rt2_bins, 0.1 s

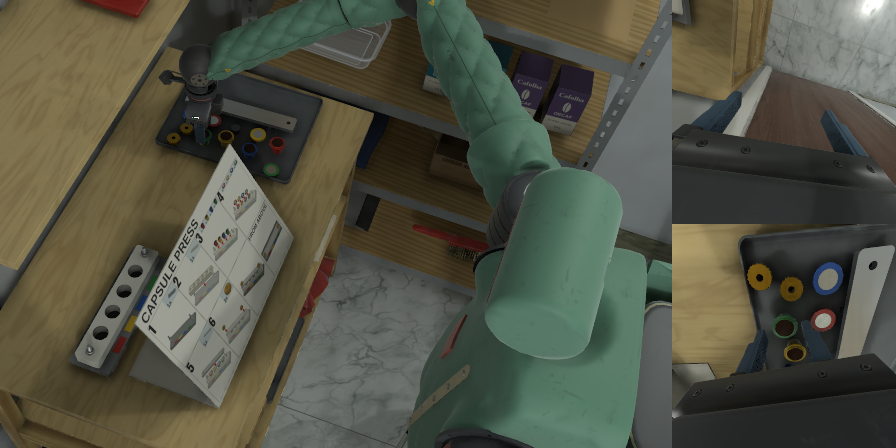R 773 -602 55, 0 1 -100, 13 -99 -1, 47. L 887 231 209, 0 0 -100, 0 100 0, 110. Base. Camera 287 568 1635, 7 -54 -84, -96 -27 10

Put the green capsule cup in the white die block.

0 128 128 125 128 128 128 145 128 128 128 128 128 128 0 128 128 128
